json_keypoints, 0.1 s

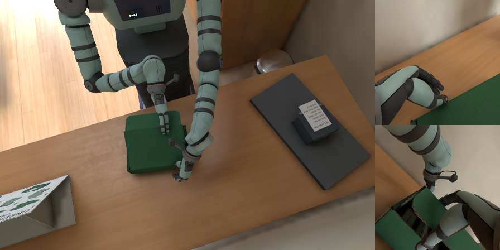R 484 -11 133, 41 -4 -91, 91 -5 42, 81, tips 13 -11 103, 18 91 104, 3 91 105. L 664 -13 68, -20 -48 -85, -98 9 18, 9, tips 13 -28 104, 17 -51 106, 4 -50 106. Base. Camera 825 32 983, -34 4 -94, 20 98 -3
{"right": {"points": [434.7, -5.8, 242.1, 438.7, -8.3, 112.1, 530.0, -13.5, 153.9], "thumb": [12.6, -11.0, 103.1], "index": [18.2, 90.7, 103.6], "middle": [3.3, 90.8, 104.9]}, "left": {"points": [687.1, 45.5, 170.6, 649.1, -11.3, 70.9, 678.0, -13.9, 65.7], "thumb": [13.2, -28.4, 104.3], "index": [17.3, -51.1, 105.8], "middle": [3.5, -49.9, 105.6]}, "base": [0.0, 0.0, 0.000]}

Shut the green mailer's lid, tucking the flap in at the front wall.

{"right": {"points": [436.3, -6.2, 238.6, 440.0, -8.6, 108.6, 531.5, -13.7, 150.2], "thumb": [12.6, -11.0, 102.7], "index": [17.2, 89.0, 103.9], "middle": [3.3, 90.0, 105.1]}, "left": {"points": [680.8, 46.2, 169.7, 646.4, -10.8, 69.3, 667.4, -12.7, 65.4], "thumb": [12.6, -32.2, 104.6], "index": [17.3, -44.6, 105.3], "middle": [3.5, -43.9, 105.0]}, "base": [0.1, -0.1, 0.001]}
